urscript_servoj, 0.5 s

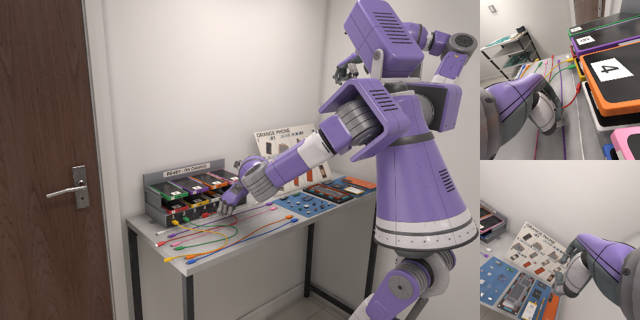R joints 17 126 27 114 113 -67 39, 400 -274 1332, 0 0 -100, 100 0 0, 11, tips 17 28 106, 17 66 108, 6 43 74, -10 40 66. L joints 61 29 -62 81 19 -109 150, 511 261 866, 29 6 -96, 26 -96 2, 0, tips 18 -39 106, 19 -51 108, 7 -45 63, -10 -42 56. Torso joints 504. Base. Camera -479 1000 1428, 74 -61 -27, -63 -77 1
servoj([0.3049, 2.2002, 0.4728, 1.9962, 1.9643, -1.1690, 0.6765]) # right
rq_move(224) # right
set_thumb([0.017, 0.028, 0.106]) # right
set_index([0.017, 0.066, 0.108]) # right
set_middle([0.006, 0.043, 0.074]) # right
set_ring([-0.010, 0.040, 0.066]) # right
servoj([1.0566, 0.5138, -1.0741, 1.4211, 0.3394, -1.9080, 2.6133]) # left
rq_move(255) # left
set_thumb([0.018, -0.039, 0.106]) # left
set_index([0.019, -0.051, 0.108]) # left
set_middle([0.007, -0.045, 0.063]) # left
set_ring([-0.010, -0.042, 0.056]) # left
set_torso([0.504])
set_base([0.000, 0.000, 0.0000])

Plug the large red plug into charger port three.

servoj([1.0492, 0.5819, -1.1212, 1.5668, 0.3515, -1.9044, 2.5855]) # left
set_thumb([0.018, -0.044, 0.104]) # left
set_index([0.020, -0.046, 0.105]) # left
set_middle([0.007, -0.044, 0.063]) # left
set_base([0.000, 0.000, 0.0001])
